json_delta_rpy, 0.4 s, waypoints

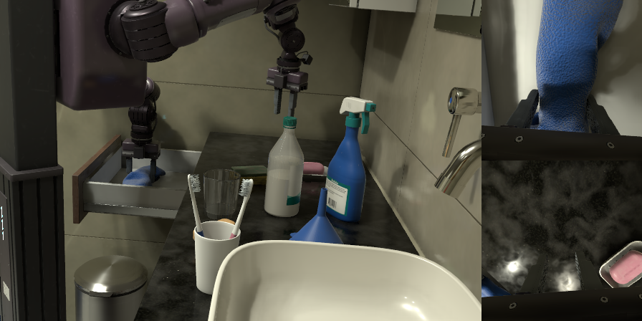R 599 -76 290, 6 6 -100, 25 -97 -5, 36. L 316 249 29, 0 0 -100, 76 -65 0, 60. Base. Camera -474 -1199 604, 61 74 -29, 78 -62 7

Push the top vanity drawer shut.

{"right": {"position": {"x": -0.6, "y": -0.8, "z": 0.4}, "rotation": {"roll": 0.1, "pitch": 0.0, "yaw": 0.0}}, "left": {"position": {"x": -0.6, "y": -1.0, "z": 0.7}, "rotation": {"roll": 0.1, "pitch": 0.0, "yaw": -0.1}}, "base": {"forward": 0.0, "left": -0.1, "turn_left": 0.0}}
